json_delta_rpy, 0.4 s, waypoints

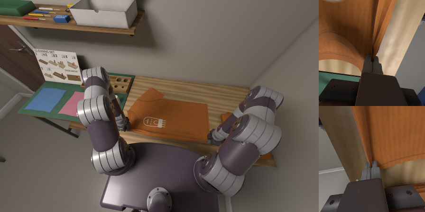R 290 -314 844, -1 0 -100, 100 -1 -1, 5. L 294 303 846, 0 0 -100, -100 1 0, 5. Base. Camera 11 10 1687, 53 8 -85, 15 -99 0

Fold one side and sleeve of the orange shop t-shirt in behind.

{"right": {"position": {"x": -17.3, "y": -0.4, "z": -14.6}, "rotation": {"roll": 0.3, "pitch": -0.5, "yaw": 0.1}, "grip": 0.02}, "left": {"position": {"x": -16.8, "y": 0.4, "z": -14.2}, "rotation": {"roll": 0.1, "pitch": -0.1, "yaw": -0.3}, "grip": 0.03}, "base": {"forward": -0.2, "left": -0.2, "turn_left": 0.0}}
